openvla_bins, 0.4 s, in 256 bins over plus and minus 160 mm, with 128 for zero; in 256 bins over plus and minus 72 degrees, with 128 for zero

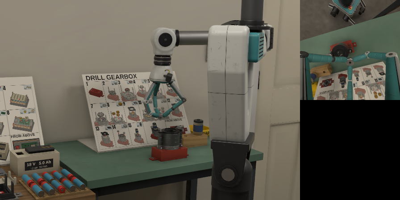R 34 79 1692, -4 98 17, -97 -8 23, 18, tips 0 -15 166, 14 8 167, -14 8 166. Base. Camera 500, 4 -98 -18

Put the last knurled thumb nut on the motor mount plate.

128 129 128 128 128 128 5 128 128 128 127 129 127 128 128 128 128 128 128
